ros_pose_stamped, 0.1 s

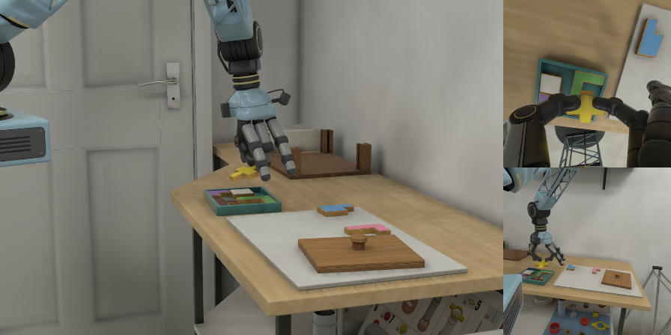R 644 -115 97, 10 -6 -99, -17 -99 4, 17, tips 0 -22 158, 30 108 169, 0 18 160, -30 108 169. Camera -336 -1556 438, 55 81 -19, 83 -56 -1
pose: {position: {x: 0.6436, y: -0.1153, z: 0.0969}, orientation: {x: 0.995, y: -0.082, z: 0.054, w: 0.025}}
gripper: {position: 0.0171}
thumb: {thumb_x: 0.0000, thumb_y: -0.0220, thumb_z: 0.1577}
index: {index_x: 0.0303, index_y: 0.1084, index_z: 0.1687}
middle: {middle_x: 0.0000, middle_y: 0.0184, middle_z: 0.1599}
ring: {ring_x: -0.0303, ring_y: 0.1080, ring_z: 0.1689}

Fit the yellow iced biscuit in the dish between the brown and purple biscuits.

pose: {position: {x: 0.6365, y: -0.0725, z: 0.0766}, orientation: {x: 0.987, y: -0.159, z: 0.009, w: 0.025}}
gripper: {position: 0.0023}
thumb: {thumb_x: 0.0000, thumb_y: -0.0198, thumb_z: 0.1568}
index: {index_x: 0.0303, index_y: 0.1085, index_z: 0.1686}
middle: {middle_x: 0.0000, middle_y: 0.0154, middle_z: 0.1585}
ring: {ring_x: -0.0303, ring_y: 0.1077, ring_z: 0.1691}
